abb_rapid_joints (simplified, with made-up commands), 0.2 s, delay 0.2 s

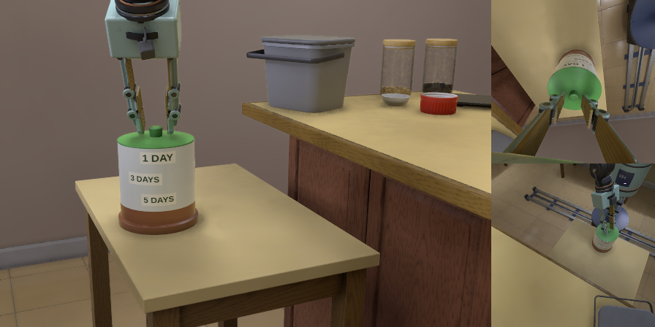R joints 6 45 131 -79 -26 6, 654 83 211, 18 42 -89, -92 39 0, 45. Torso joints 186. Camera 348 -1030 437, 40 88 -27, 91 -41 1
MoveAbsJ [5.9,45.4,131.3,-79.1,-26.3,6.5], v10, fine, tool0;
g_MoveTo 45.0;
Set_torso [185.6];

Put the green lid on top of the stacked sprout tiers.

MoveAbsJ [7.4,39.6,131.8,-91.9,-26.1,19.3], v300, fine, tool0;
g_MoveTo 85.1;
